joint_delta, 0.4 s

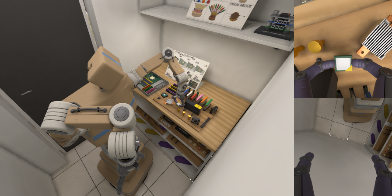R joints 153 4 -145 69 -85 71 35, 405 -243 379, 0 0 -100, 0 100 0, 126, tips 0 -74 146, 0 74 147. L joints -43 121 13 105 -50 12 99, 326 493 41, 1 0 -100, -90 45 -1, 32, tips 0 25 130, 0 -23 130. Torso joints 479. Base. Camera 560 -347 953, -40 59 -70, 84 54 -3

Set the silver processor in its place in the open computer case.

R498500500499500499500500 L879384217578377474559485t500497499i500505498 B500500500
